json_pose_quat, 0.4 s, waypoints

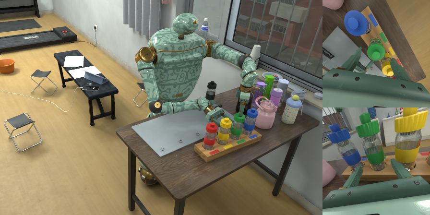R 567 97 843, 93 31 -21, 31 -95 -1, 82. L 631 119 981, 2 0 -100, 74 -67 1, 85. Base. Camera 1643 -927 1840, -74 40 -54, 44 90 6
{"right": {"position": [0.567, 0.097, 0.843], "rotation": [0.102, -0.768, -0.121, -0.620], "gripper": 0.082}, "left": {"position": [0.631, 0.119, 0.981], "rotation": [0.004, 0.914, 0.406, 0.007], "gripper": 0.085}, "base": [0.000, 0.000, 0.000]}

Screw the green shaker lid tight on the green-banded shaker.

{"right": {"position": [0.569, 0.098, 0.843], "rotation": [0.103, -0.768, -0.120, -0.621]}, "left": {"position": [0.630, 0.119, 0.979], "rotation": [0.006, 0.908, 0.419, 0.005]}}
